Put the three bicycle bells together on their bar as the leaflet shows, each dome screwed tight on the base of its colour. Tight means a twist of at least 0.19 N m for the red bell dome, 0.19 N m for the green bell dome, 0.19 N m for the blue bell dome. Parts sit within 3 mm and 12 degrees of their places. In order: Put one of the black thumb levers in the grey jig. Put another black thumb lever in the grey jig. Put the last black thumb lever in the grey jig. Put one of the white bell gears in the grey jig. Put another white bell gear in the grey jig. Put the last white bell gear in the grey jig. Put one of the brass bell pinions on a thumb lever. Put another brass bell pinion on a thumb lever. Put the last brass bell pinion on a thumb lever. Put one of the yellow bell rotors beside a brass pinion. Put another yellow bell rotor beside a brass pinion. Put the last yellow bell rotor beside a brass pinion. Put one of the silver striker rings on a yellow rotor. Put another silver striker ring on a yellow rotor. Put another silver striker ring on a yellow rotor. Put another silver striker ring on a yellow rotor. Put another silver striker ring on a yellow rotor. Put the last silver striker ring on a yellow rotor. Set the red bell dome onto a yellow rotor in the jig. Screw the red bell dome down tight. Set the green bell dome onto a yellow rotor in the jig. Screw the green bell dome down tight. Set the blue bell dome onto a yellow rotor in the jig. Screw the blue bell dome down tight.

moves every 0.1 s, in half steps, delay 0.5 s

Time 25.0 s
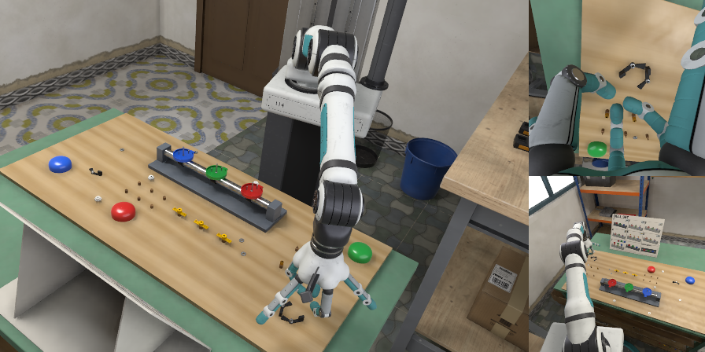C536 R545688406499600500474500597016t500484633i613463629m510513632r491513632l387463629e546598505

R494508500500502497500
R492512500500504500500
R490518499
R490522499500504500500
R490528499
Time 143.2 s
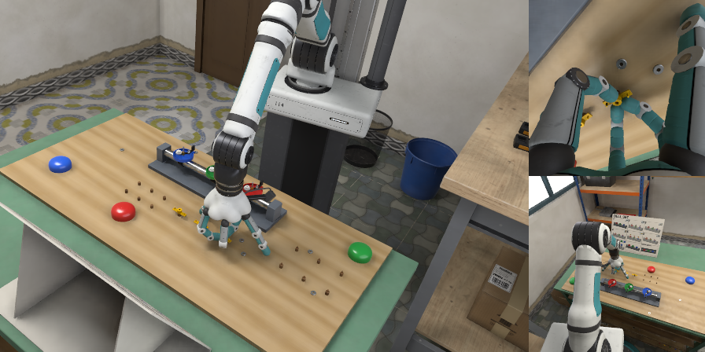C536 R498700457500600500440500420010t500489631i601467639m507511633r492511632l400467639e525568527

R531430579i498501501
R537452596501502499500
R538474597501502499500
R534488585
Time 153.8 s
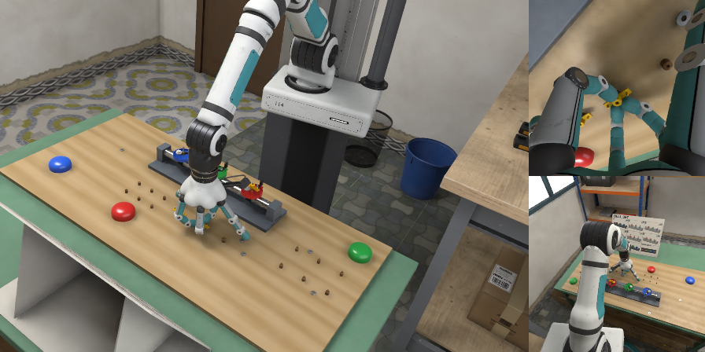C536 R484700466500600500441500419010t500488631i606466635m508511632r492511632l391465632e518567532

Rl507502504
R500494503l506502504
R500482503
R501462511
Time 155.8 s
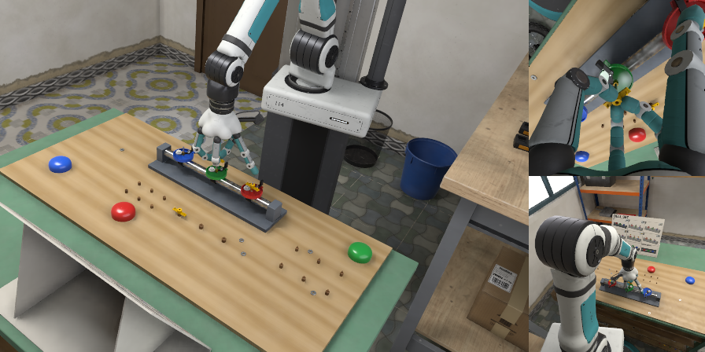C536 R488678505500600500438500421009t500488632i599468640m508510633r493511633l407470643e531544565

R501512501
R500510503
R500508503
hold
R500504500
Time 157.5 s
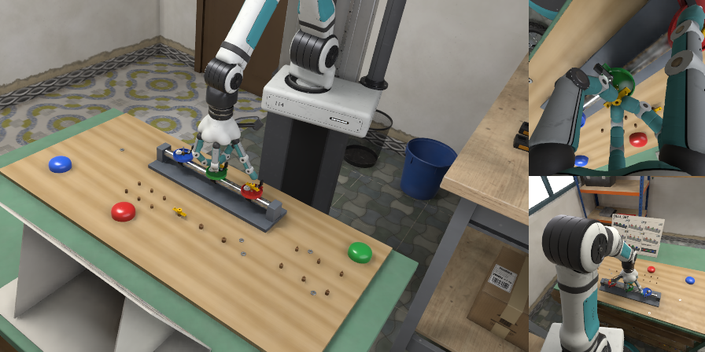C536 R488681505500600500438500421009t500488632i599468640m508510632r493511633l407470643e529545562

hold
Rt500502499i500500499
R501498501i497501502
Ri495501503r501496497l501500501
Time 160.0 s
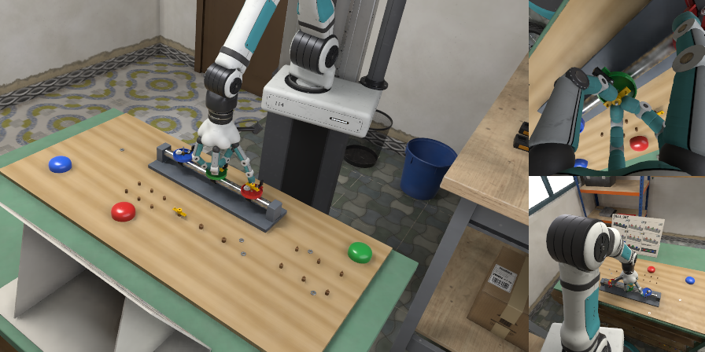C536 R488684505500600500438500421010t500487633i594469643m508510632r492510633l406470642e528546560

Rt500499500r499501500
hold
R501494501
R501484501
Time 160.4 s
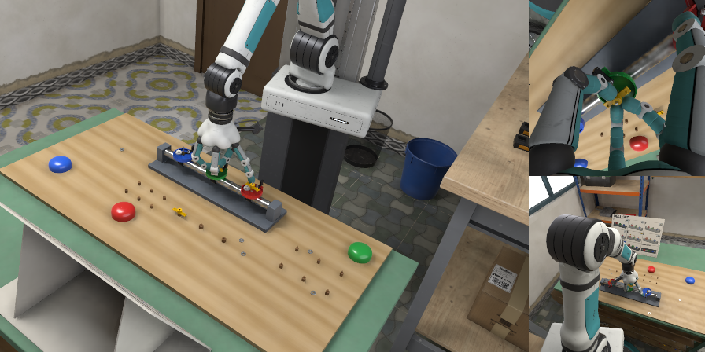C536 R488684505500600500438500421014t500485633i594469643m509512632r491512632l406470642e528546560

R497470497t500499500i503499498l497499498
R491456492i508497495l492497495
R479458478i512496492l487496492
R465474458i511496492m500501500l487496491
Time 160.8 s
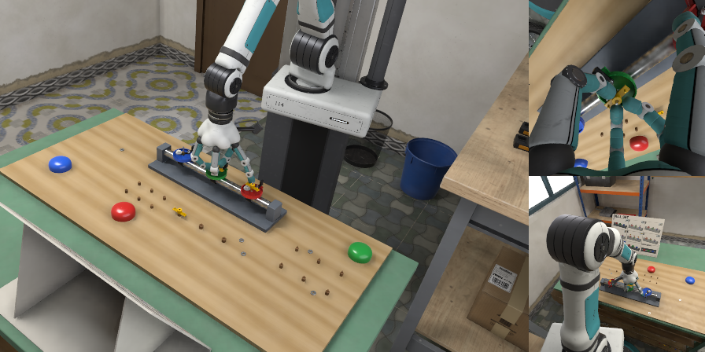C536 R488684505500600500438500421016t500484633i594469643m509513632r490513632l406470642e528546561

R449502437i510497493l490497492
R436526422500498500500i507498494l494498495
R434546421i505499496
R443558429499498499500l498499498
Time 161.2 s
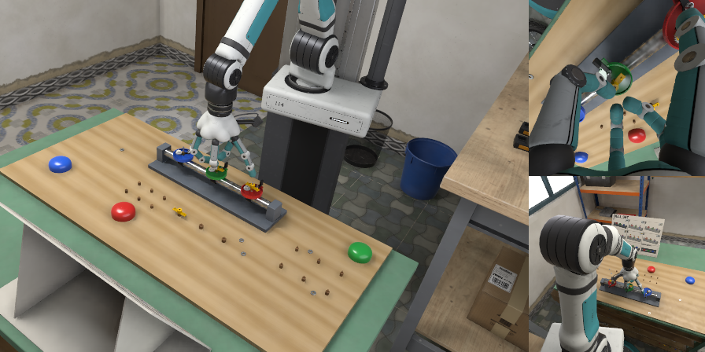C536 R486676502499600500438500421016t500483633i601467638m509513632r490513632l398467638e530545563

R457554447
R472538466
R485520484
hold
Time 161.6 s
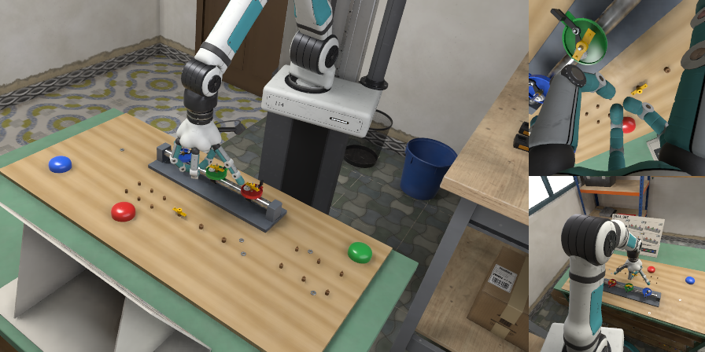C536 R473681487500600501439501421017t500483633i611464631m509513632r490513632l388464630e520553550

R499500501
hold
hold
R503502500t500498500m502502500r499502500
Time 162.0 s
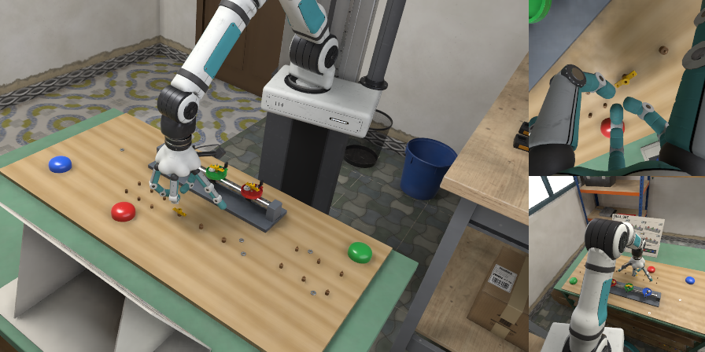C536 R467690478501600500440501420017t500483633i612464630m509513632r490513632l388464629e513562541

R506506497
R510512492r499502500
R511518491
R510524492
R507528495
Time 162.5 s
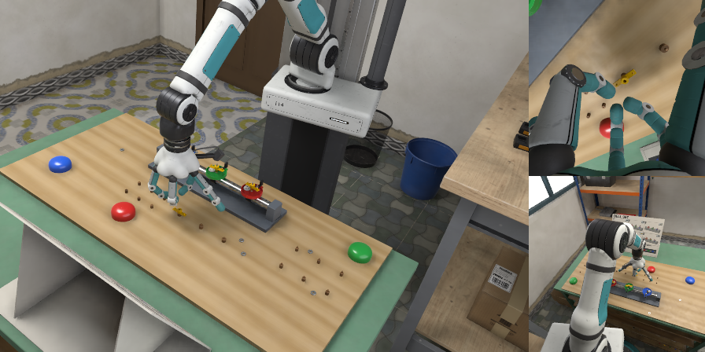C536 R466690478500600500440500420017t500483633i612464630m509514632r490513632l387463629e513562541

R503528500
R501522501
R500514503
R501508501
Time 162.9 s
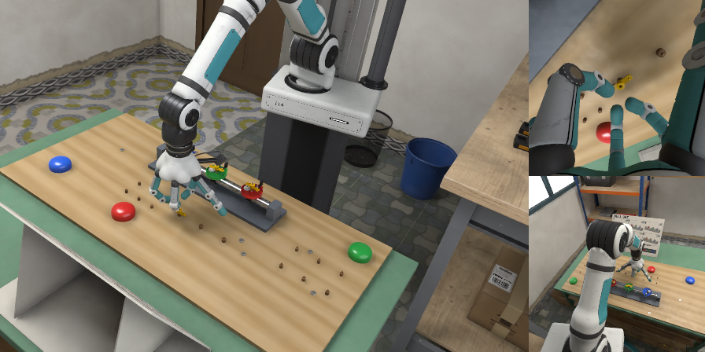C536 R468694476500600500440500420021t500481633i612464630m511515633r489515632l387463629e512564538

hold
hold
hold
Rt500504500m498497500r502497500
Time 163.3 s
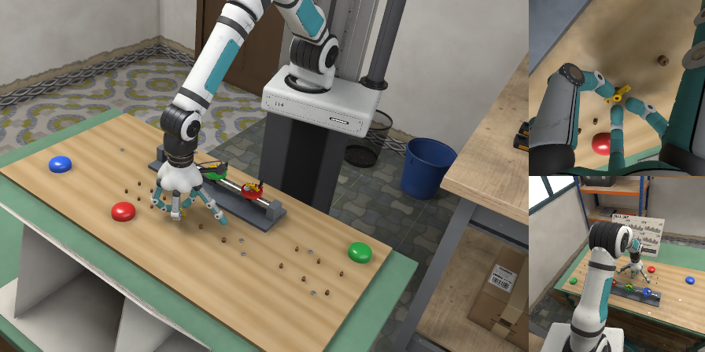C536 R469699476500600500440500420022t500481633i612464630m511515633r489515632l387463629e511566536

Rt500505500m497496500r503496500
Rt500505500m497496500r503496500
Rt500505500m497496500r503496500
Rt500501499m500499499r500499499
Rt500503498i498500502m499498498r501498498l502501502
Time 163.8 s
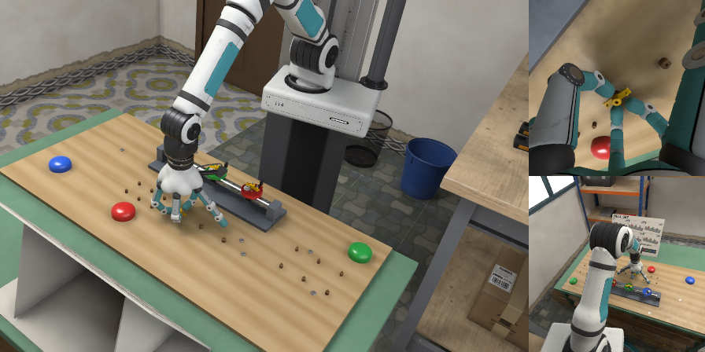C536 R469700476500600500440500420020t500482633i612464630m511515633r489515633l387463629e511567536

Rt500503497i494502505m498498497r502497497l506502505
hold
Ri494502505l506502505
Rt500502499i494502505l506502505
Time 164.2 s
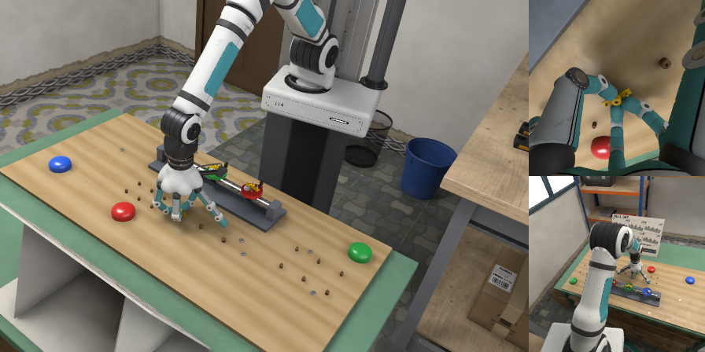C536 R469700476500600500440500420011t500487633i612464630m508511633r492511633l387463629e511567536

Ri494502505l506502505
Ri494502504l506502504
Ri497501502m499497499l506502504
R500492503
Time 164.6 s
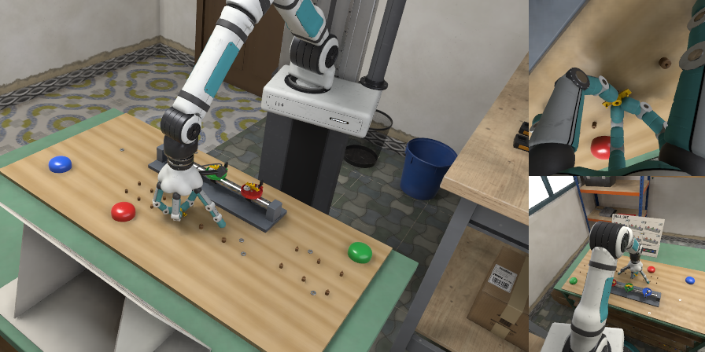C536 R469700476500600500440500420010t500488632i606466635m507511632r492511632l393465634e511567536

R500482503i497501502l505501503
R499462510
R497440521
R495422538
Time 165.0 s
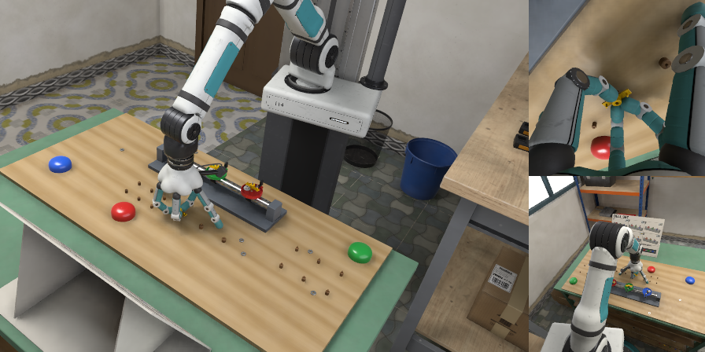C536 R469700476500600500440500420010t500488632i600468640m507511632r492511632l400468640e511567536

R494414560
R491422581
R488440600501502501500
R487462610
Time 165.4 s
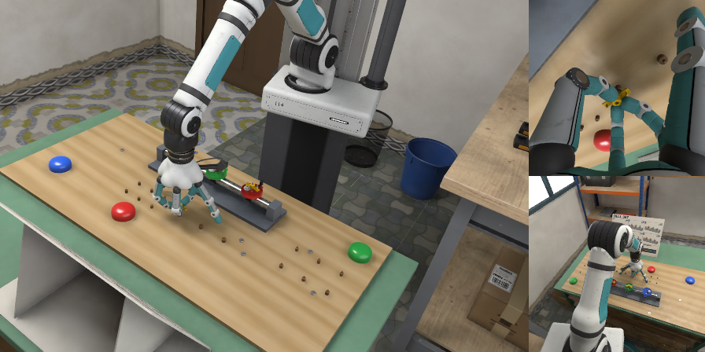C536 R469693478500600500440500420009t500488632i597469641m508510632r493511632l405469642e513562540

R488482611
R489498601501502499500t500502499r501496497l501501500
R490510585
R492512563t500501500m499499499
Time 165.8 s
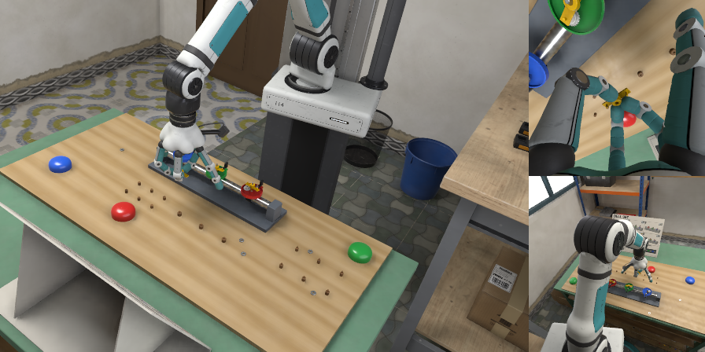C536 R467677494500600499439499421009t500488632i597469642m508510632r493511632l405469642e519551555

R495510541l499500500
R498508523t500502499
hold
R500500503
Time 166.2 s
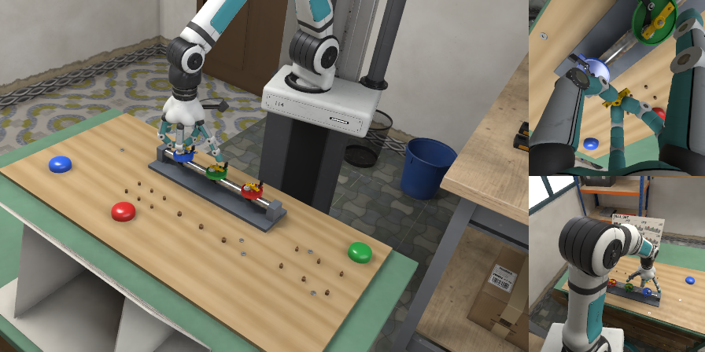C536 R465676515500600499438500421009t500488632i597469642m507510632r492511632l406470643e522546566

Rl501500500
hold
R501500501
R501504501
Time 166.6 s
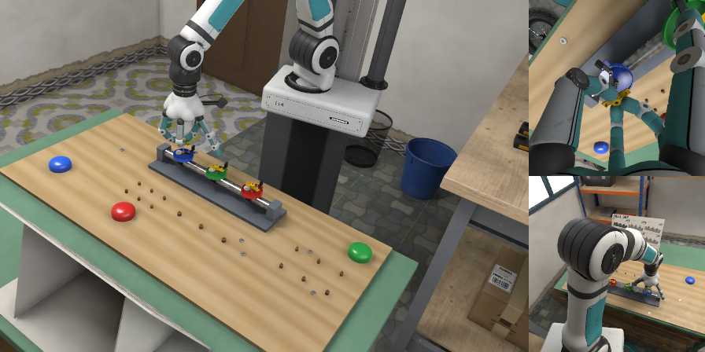C536 R464678521500600500438500421010t500488632i597469642m507511632r492511632l405469643e522546567

R501508501
R500512500
R499512501
R500508503
R501504501
R501504501
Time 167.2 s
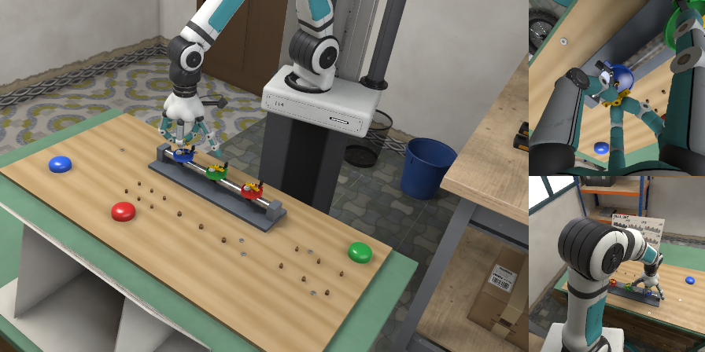C536 R464678521500600500438500421010t500488632i597469642m507511632r492511632l406470643e522546567

R499504501
hold
hold
hold
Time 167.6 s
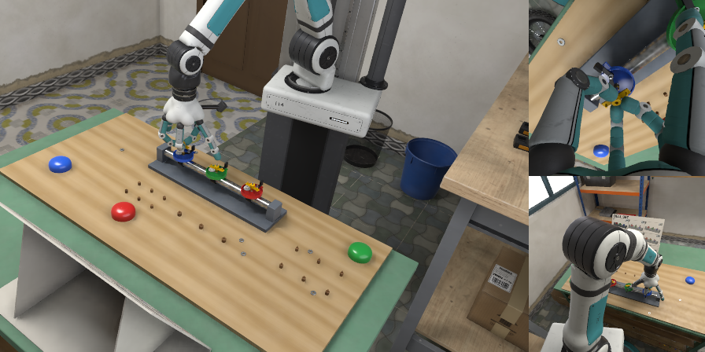C536 R464681521500600500438500421010t500488632i597469642m507511632r492511632l406470643e521547566

R500500500
hold
R501500501
hold
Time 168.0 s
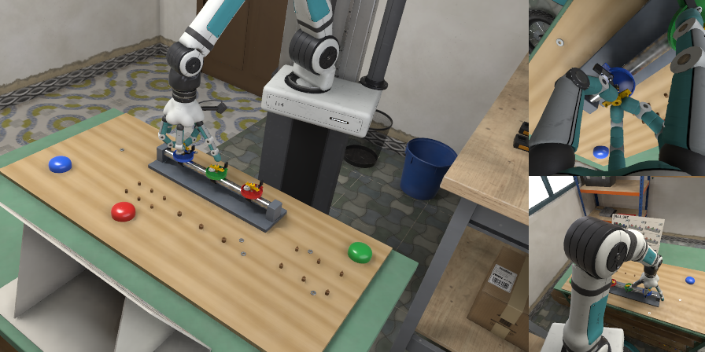C536 R464681521500600500438500421010t500488632i597469642m507511632r492511632l406470643e520547566

hold
R500498503
R499498504
R500498506
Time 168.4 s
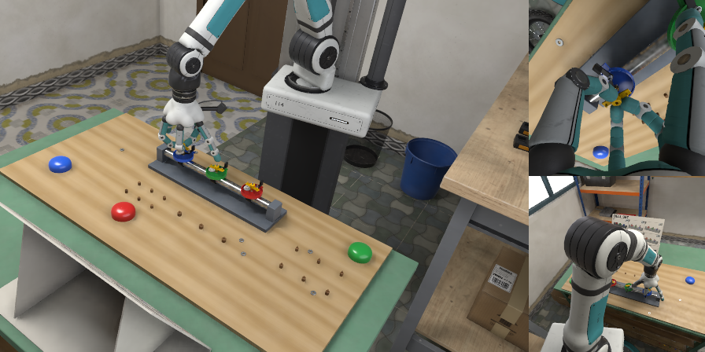C536 R464681520500600500438500421010t500488632i597469642m507511632r492511632l406470643e520547566

R502500504m499497498l501500500
R503500503
R504500501
R503500500
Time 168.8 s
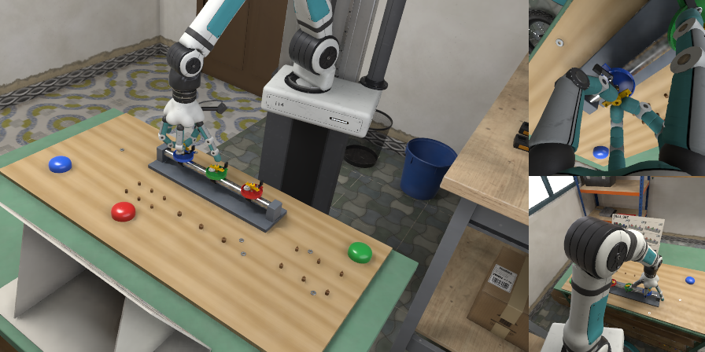C536 R464681521500600500438500421010t500488632i597469642m507511632r492511632l406470643e520547566

hold
hold
R499498501
hold
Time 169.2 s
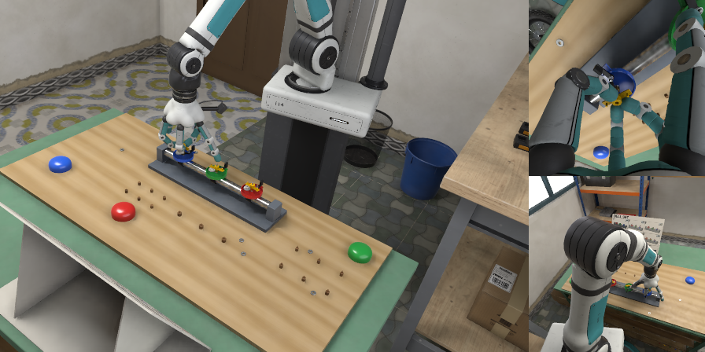C536 R464682521500600500438500421010t500488632i597469642m507511632r492511632l407470643e520547566

hold
hold
R500504503
R500510503
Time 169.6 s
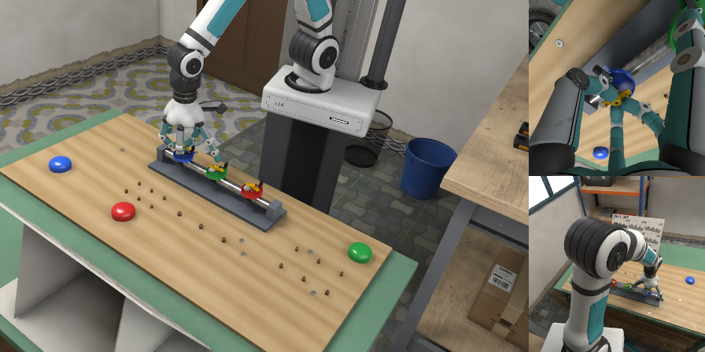C536 R464682520500600500438500421010t500488632i597469642m507511632r492511632l407470643e520547566

R501512501
R501510501
R500506503
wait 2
Rm500498499r501497499
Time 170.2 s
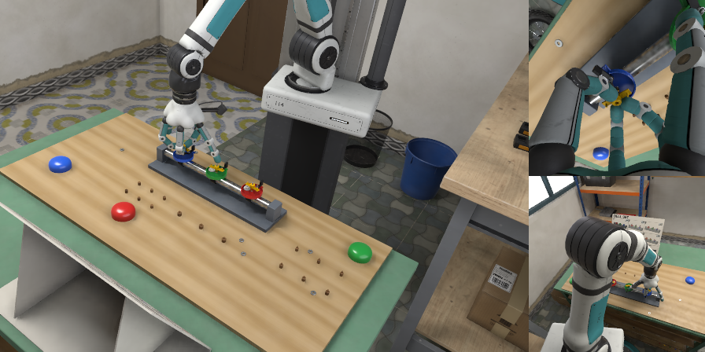C536 R464683521500600500438500421010t500488632i597469642m507511632r492511632l407470643e519547565

Rt500501500m500499500r500499500
Rt500499500m500501500r500501500
R500500500
Rt500499499m501501499r499501499
Rt500499500m501501500
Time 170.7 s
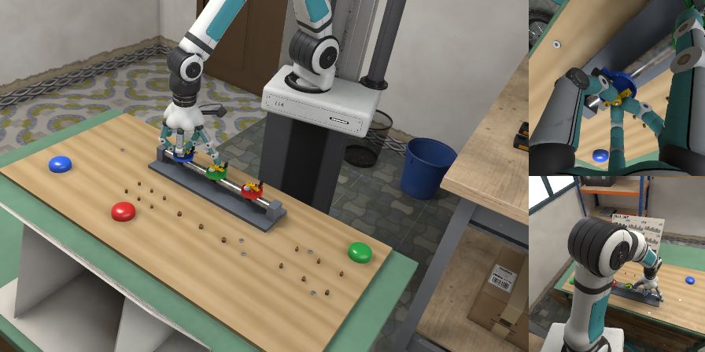C536 R464684521500600500438500421010t500488632i597469642m507511632r493511632l407470643e519548565

Rt500498500m501502500r499501500
Rt500498500m501501500
R500496503i501500499l499500499
R500488503t500499500i508497494l491497495
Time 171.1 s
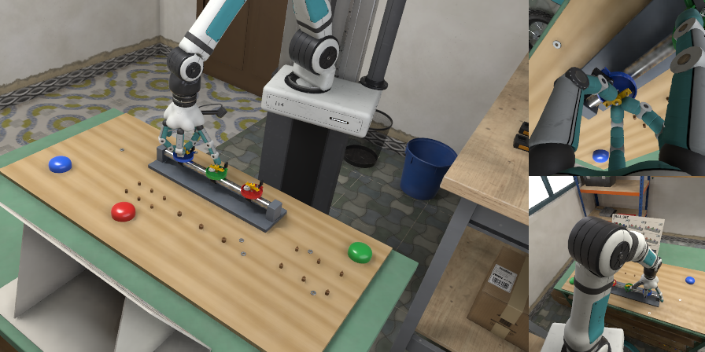C536 R464684521500600500438500421011t500487633i597469642m508512632r492512632l407470643e518548564

R502478504t500499500i511496492r499501501l486496491
R502462513500496500500i512496491m501500501
R503454530500492500500i509497493l491497494
R506470559500482500500l494498496
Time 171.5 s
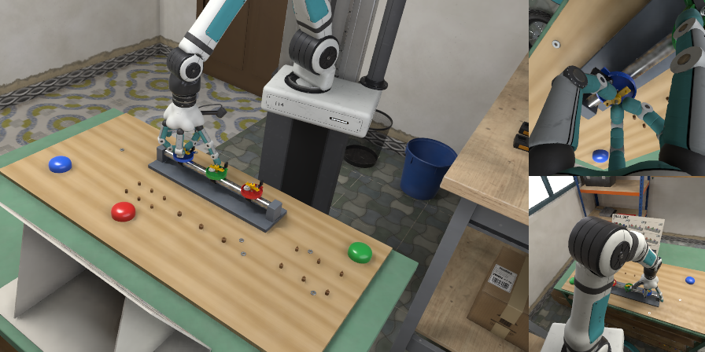C536 R464684520500600500438500421015t500485633i597469642m509513632r492512632l407470643e518548565

R510494585500474500500i503499497l495498496
R512524597500472500500l497499497
R511548594500472500500
R508564572500478500500i503499497
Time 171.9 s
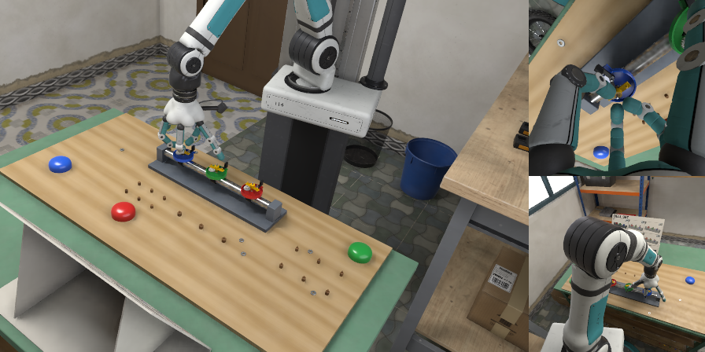C536 R464679522500600500440500420016t500484633i608465633m509513632r491513632l395466635e523545569

R505564545501486501500
R502550521l499500499
R502530507
R500512500
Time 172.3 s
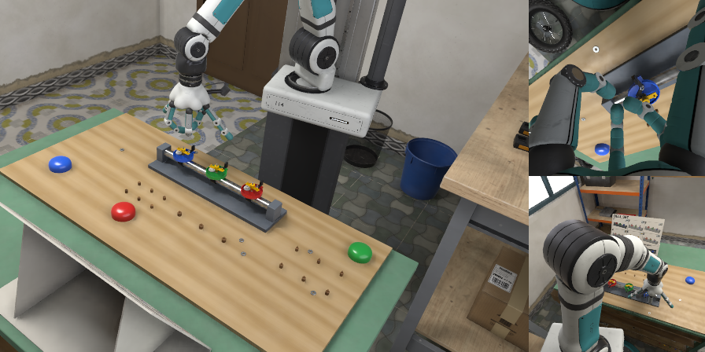C536 R466680540500600499455500411017t500483633i610464631m510513633r491513632l389464630e526543576

R500502500500500500500
hold
hold
R503502500t500498500m501502500r499501500
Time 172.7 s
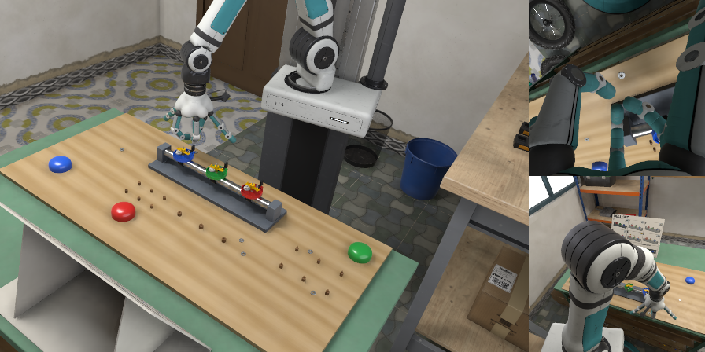C536 R467692548500600500463500407017t500483633i611464631m510513633r491513632l388464629e519546574

R506506500r498502500
R510514498
R511520497r499501500
R510526498
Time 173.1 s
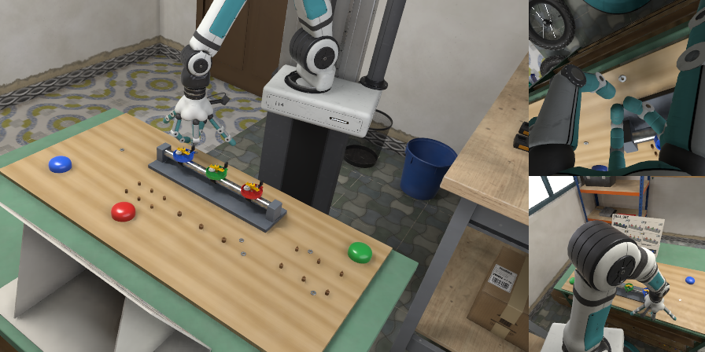C536 R467693548500600500463500407017t500483633i612464630m510513633r491513632l387464629e518546574

R507528498
R504526498
R501522501
R501516501
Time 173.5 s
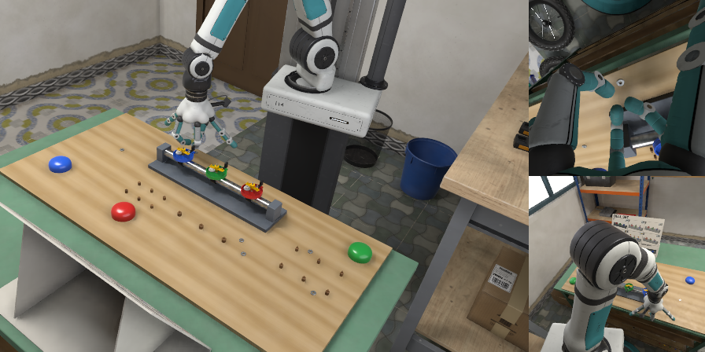C536 R469696548500600500463500407021t500482633i612464630m511515633r489515632l387464629e517547572

R500510500
hold
hold
Rt500501500i501500499m499499500r501499500
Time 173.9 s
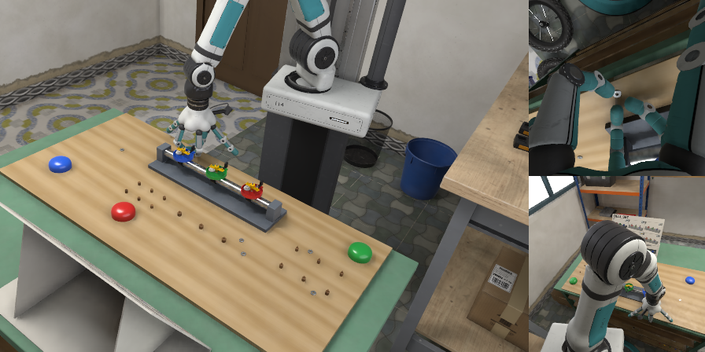C536 R469701547500600500463500407021t500482633i612464630m511515633r489515632l387464629e512549570

Rt500505500m497496500r503496500
hold
Rt500505500m497496500r503496500
Rt500505500m497496500r503496500
Rm497496500r503496500
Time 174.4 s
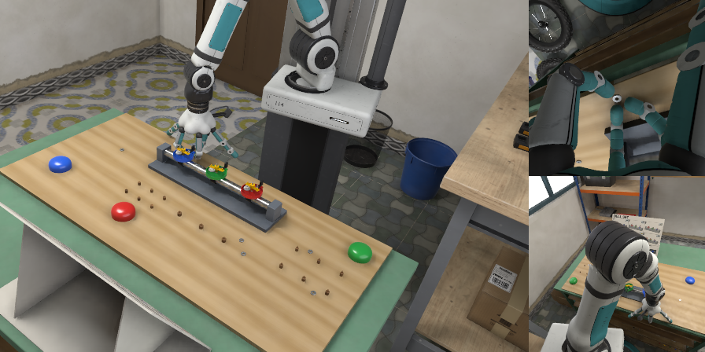C536 R470703547500600500463500407021t500481632i612464630m511514632r489515632l387464629e511550569

Rt500505500m497496500r503496500
Rt500501499m499499499r501499499l500500501
Rt500503497i500499500m498498497r502498497l503501503
Ri497501503l506502505
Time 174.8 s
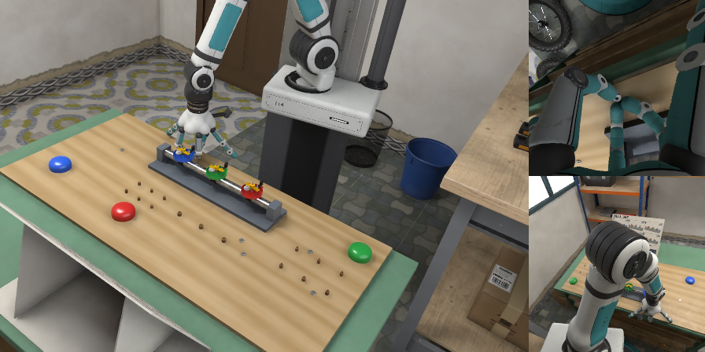C536 R469703547500600500463500407009t500488632i610464631m508510632r492510632l387464629e511550569

Ri495502504l506502505
Ri494502505l506502505
Ri495502504l506502505
Ri494502504l506502505
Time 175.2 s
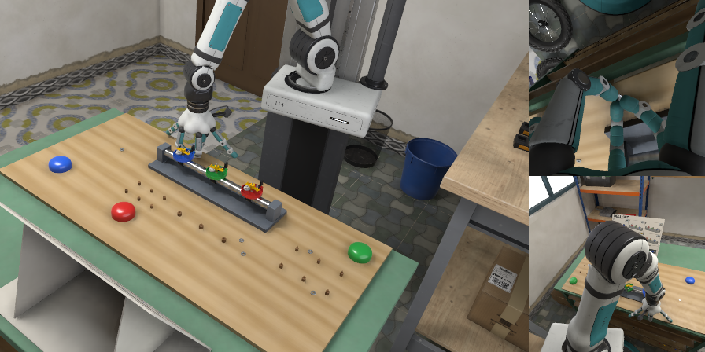C536 R469702547500600500463500407007t500489632i610464632m507509633r493510633l388464629e511550569

hold
R501500501i496501503l506502505
R501490501i495501503
R501476501
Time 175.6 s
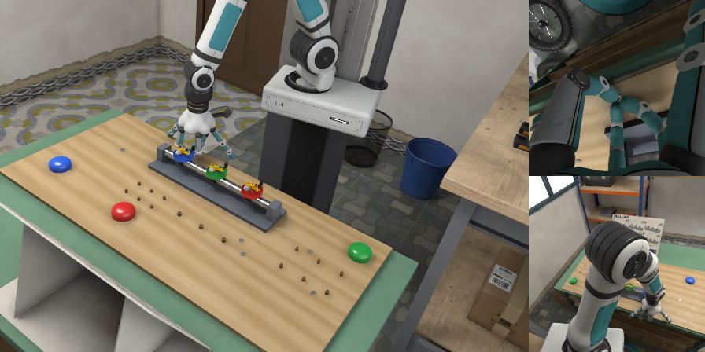C536 R469703547500600500463500407007t500489632i605466636m507510632r493510632l392465634e511550569

R501452496499498499500i499500501l505501503
R501430487500496500500i499501500
R500416470500490500500i500501500l502500501
R496416451500486500500i501500499l504501502
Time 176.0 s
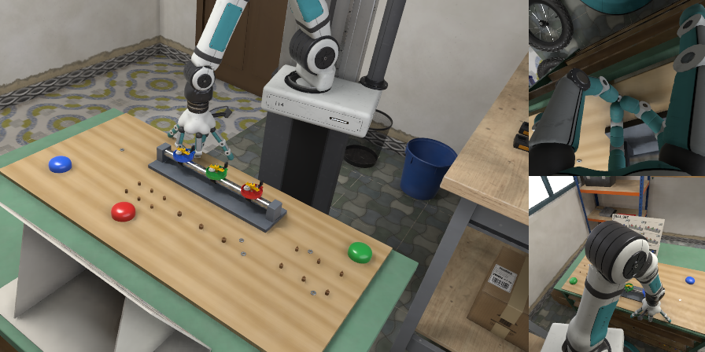C536 R469702547499600500463500407007t500489632i599468640m507509632r493510632l395466636e512549569

R494432427501480499500i499500500l505502503
R495452411500474497500
R493474413499474499500i497501501l504501502
R494490424499480499500
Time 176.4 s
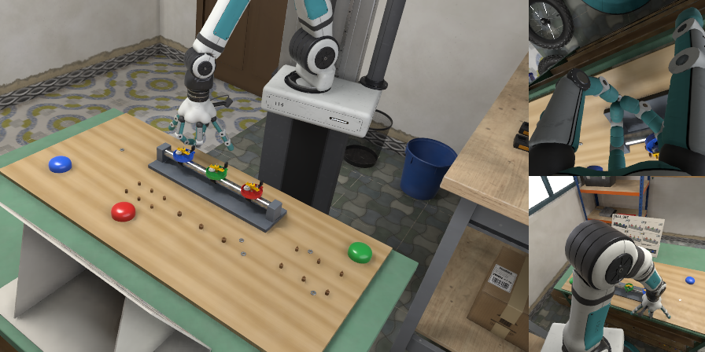C536 R469689544499600500467500406007t500489632i596469642m507509632r493510632l400467639e523544574

R496498448500486500500
R499500469500490500500
hold
R500498497
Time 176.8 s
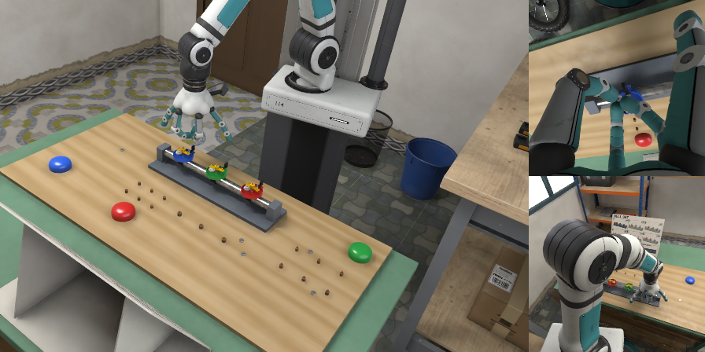C536 R468677527500600500483500401007t500489632i595469642m507509632r493510632l405469642e526544571

R499498501497500500500
hold
hold
R501504501
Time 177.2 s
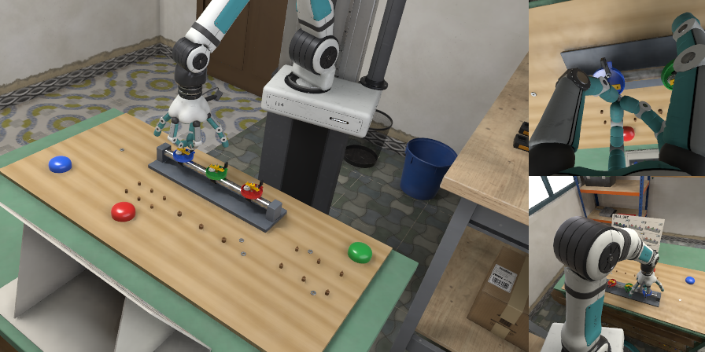C536 R467678519500600501491501400007t500489632i594470643m507509632r493510632l407469643e524545567

R500508500
R499516501
R499520501
R499518501
